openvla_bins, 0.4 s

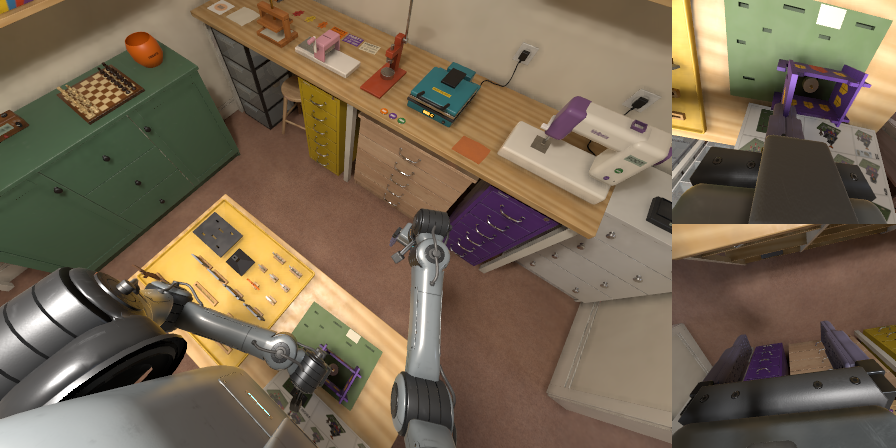R 223 87 775, 0 41 91, -78 -57 26, 94. L -64 426 763, 0 41 91, 82 52 -23, 5. Base. Head 39 66. Camera 1054, 0 -41 -91

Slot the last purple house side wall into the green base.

128 128 128 128 128 128 255 128 132 139 128 128 128 0 128 128 128 128 128
